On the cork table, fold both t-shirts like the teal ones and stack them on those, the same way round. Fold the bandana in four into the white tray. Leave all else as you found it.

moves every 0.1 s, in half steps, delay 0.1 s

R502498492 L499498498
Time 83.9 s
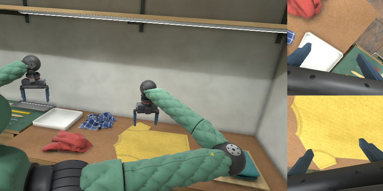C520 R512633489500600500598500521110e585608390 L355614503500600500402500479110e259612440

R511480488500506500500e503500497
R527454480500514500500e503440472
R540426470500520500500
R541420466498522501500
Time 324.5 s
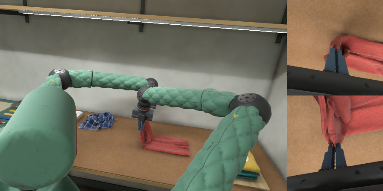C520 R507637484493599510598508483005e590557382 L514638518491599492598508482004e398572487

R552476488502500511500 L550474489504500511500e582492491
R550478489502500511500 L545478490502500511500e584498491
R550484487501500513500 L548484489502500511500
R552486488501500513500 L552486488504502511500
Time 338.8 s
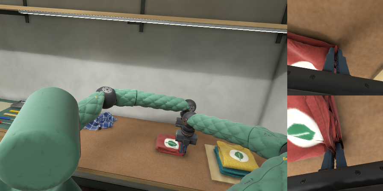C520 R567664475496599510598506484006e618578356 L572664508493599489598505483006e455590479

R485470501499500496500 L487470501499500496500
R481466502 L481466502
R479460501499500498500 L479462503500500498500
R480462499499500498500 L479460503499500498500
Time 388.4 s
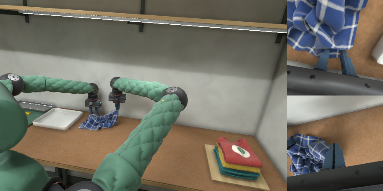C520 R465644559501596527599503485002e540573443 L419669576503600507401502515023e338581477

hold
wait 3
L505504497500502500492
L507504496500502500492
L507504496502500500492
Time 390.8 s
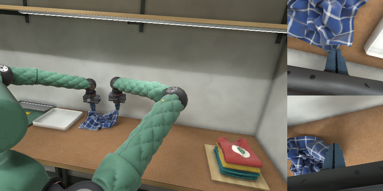C520 R465644559501596527599503485002e540573443 L418655571505598521401502515002e329569472

L490456481507500497500
L490458481507500497500
L492458484505500497500
L495472488502500499500
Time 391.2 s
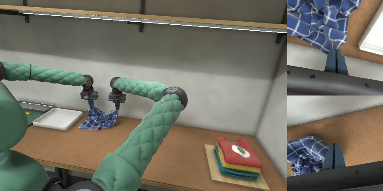C520 R465644559501596527599503485002e540573443 L417646567507596526401503516002e323562468

hold
hold
hold
hold
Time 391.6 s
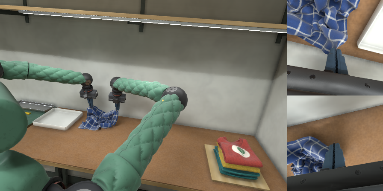C520 R465644559501596527599503485002e540573443 L416644567508596526401504516002e322561467

hold
hold
L499496496
hold
hold
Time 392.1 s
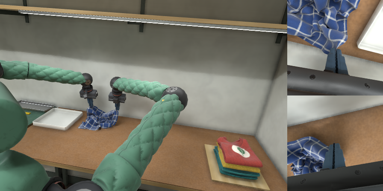C520 R465644559501596527599503485002e540573443 L416644566508596526401504516002e321561467

hold
R508474481502500500500 L500474484e510496500
R518452465 L501452469500500498500
R525436456501500502500 L503436460
R525438456e524484477 L501440459
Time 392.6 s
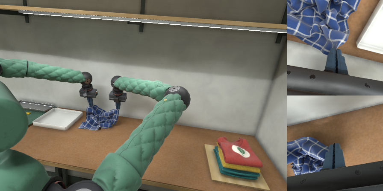C520 R467640556501596528599504485002e543571439 L417640564508596527401504516002e320557464

R524444458e520484478 L501442461
R524444460498500501500e520486478 L500444463499500498500
R522444460e522490478 L500444463
R522440460500500502500e522490476 L500442463
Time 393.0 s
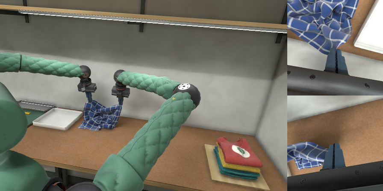C520 R472628547499596528599505485002e550565432 L417628556509596527401505516002e316550460

R522444458e522492476 L503442462500500498500
R522442460e520490476 L503442462
R522442460500498502500e517490479 L500440463
R520442458e520490474 L499444461499500498500
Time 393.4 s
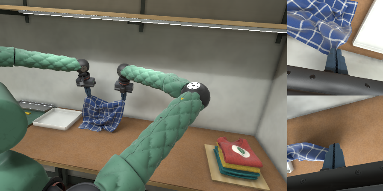C520 R477616539498596528599506485002e557561424 L418616548510596527401506516002e313544455

R516450448500500502500 L499450452
R511454443 L499456444e490484483
R511458437 L498458438e488480481
R509458436 L498458438e488484483
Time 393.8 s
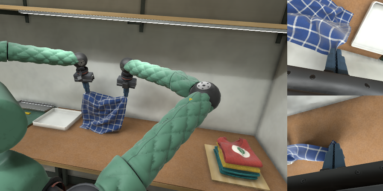C520 R481606529497596528599507486002e563558415 L418606538511596526401507516002e309538449

R509458436500500502500 L496458437499502498500e486484482
R508460438 L498462440
R510460439 L497460442
R510460439e520496468 L497462442
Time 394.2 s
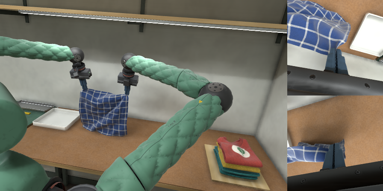C520 R483598516496596529599508486002e570556406 L418597526512596526402508517002e304532443

R510460439500500502500e520494466 L498458440500500498500e490484479
R509458436 L499458436e490482479
R509458436 L499458436e490484481
R508458438 L498462440498500500500e492488482
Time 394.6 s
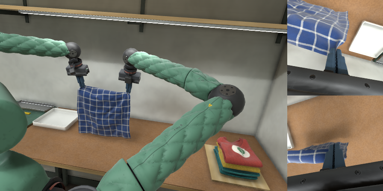C520 R486590503495596529599509486002e575554396 L418589513513596527402509517002e300527436

R508460438500498502500 L495462441e492490482
R508460438 L496460439499500498500e490488481
R511460437 L498458440e490486481
R509458434 L498458438e492486480
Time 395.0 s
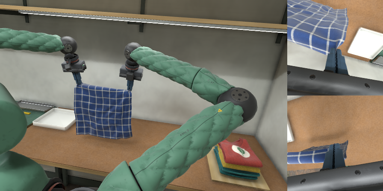C520 R488582490494595529599510487002e580554387 L418582501514596526402510516002e296524430

R504462429498500501500 L494462431498500500500e489490479
R499466424 L491466424496500499500e485490476
R499468424498500501500 L491468424497500497500e483490475
R498468421497500503500 L491470424e483492475
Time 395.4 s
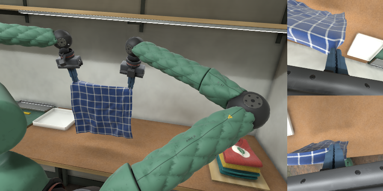C520 R490574475493596529598511486002e584554378 L418574486515596525402511516002e292520423

R500468420 L490470422496502499500e483492475
R500468420498498501500 L490468422496502499500e483492475
R500468420496498501500 L489468424496500499500e485490476
R500470428496500501500 L488472429e487492476
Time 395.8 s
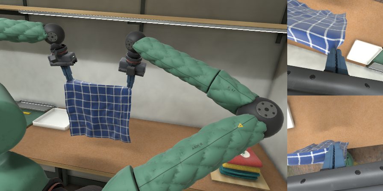C520 R489568459491596528598514487002e588555369 L417568470517596523402513517002e288517415

R501478453 L490482455e495496488
L492492484e502500500
R500498498 Le504502507
hold
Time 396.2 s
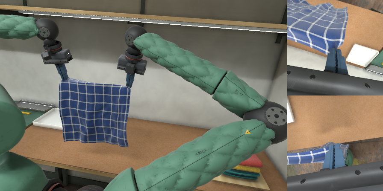C520 R489564449489596527598515486002e589556365 L416564460518596522402514517002e285516411

L494498501500500502500
L493496496
hold
hold
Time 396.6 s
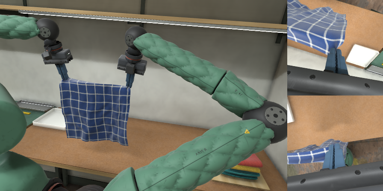C520 R489564449489596526598515486002e589556365 L416564460518596521403515517002e285516411

hold
hold
hold
hold
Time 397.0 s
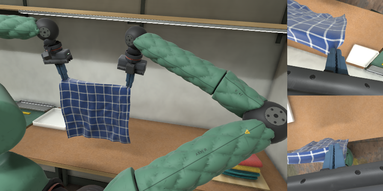C520 R489564449489596526598515486002e589556365 L416564460518596522403515517002e285516411

hold
hold
hold
hold
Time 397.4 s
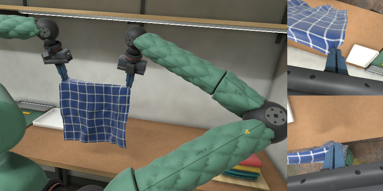C520 R489564449489596526598515486002e589556365 L416564460518596522403515517002e285516411

hold
hold
hold
hold
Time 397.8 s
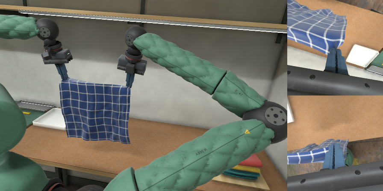C520 R489564449489596526598515486002e589556365 L416564460518596522403515517002e285516411

hold
hold
hold
hold
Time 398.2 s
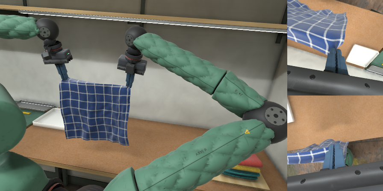C520 R489564449489596526598515486002e589556365 L416564460518596522403515517002e285516411

hold
hold
hold
hold
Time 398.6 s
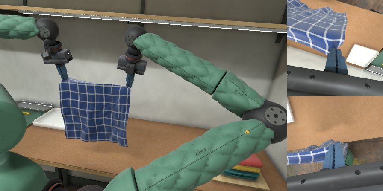C520 R489564449489596526598515486002e589556365 L416564460518596522403515517002e285516411

hold
hold
hold
hold
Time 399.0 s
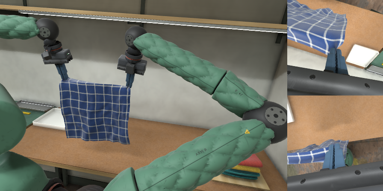C520 R489564449489596526598515486002e589556365 L416564460518596522403515517002e285516411

hold
hold
hold
hold
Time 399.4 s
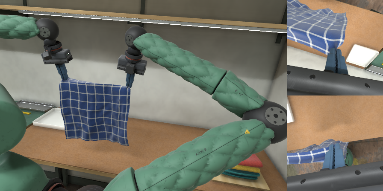C520 R489564449489596526598515486002e589556365 L416564460518596522403515517002e285516411

hold
hold
hold
hold
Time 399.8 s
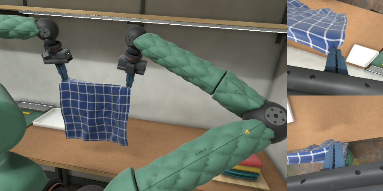C520 R489564449489596526598515486002e589556365 L416564460518596522403515517002e285516411

hold
hold
hold
R501510480499498498500 L490510481500500502500
